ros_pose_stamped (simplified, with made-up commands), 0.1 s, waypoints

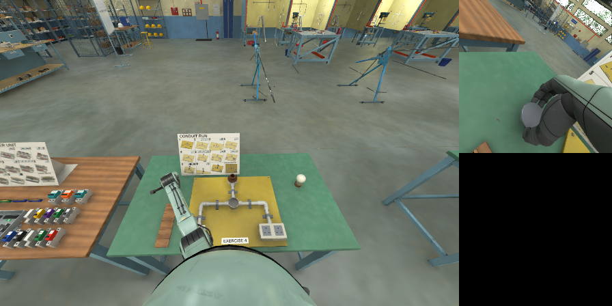R 657 364 25, 0 0 -100, 93 38 0, 57, tips 19 17 149, 31 93 150, 8 94 149, -13 50 70. Base. Head 0 45. Camera 112 0 891, 71 0 -71, 0 -100 0
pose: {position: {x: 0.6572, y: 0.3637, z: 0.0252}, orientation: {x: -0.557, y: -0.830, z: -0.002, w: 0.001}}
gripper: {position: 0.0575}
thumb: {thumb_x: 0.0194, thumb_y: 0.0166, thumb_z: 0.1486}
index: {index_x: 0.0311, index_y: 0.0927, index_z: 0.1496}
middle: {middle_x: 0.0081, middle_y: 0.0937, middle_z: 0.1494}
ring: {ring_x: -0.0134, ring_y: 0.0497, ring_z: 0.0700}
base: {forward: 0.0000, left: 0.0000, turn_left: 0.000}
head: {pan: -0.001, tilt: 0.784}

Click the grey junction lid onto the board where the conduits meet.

pose: {position: {x: 0.6471, y: 0.3237, z: 0.0852}, orientation: {x: -0.648, y: -0.762, z: -0.001, w: -0.002}}
gripper: {position: 0.0425}
thumb: {thumb_x: 0.0207, thumb_y: 0.0405, thumb_z: 0.1446}
index: {index_x: 0.0297, index_y: 0.0802, index_z: 0.1477}
middle: {middle_x: 0.0080, middle_y: 0.0811, middle_z: 0.1464}
ring: {ring_x: -0.0134, ring_y: 0.0512, ring_z: 0.0669}
base: {forward: -0.0008, left: 0.0000, turn_left: 0.000}
head: {pan: 0.001, tilt: 0.788}
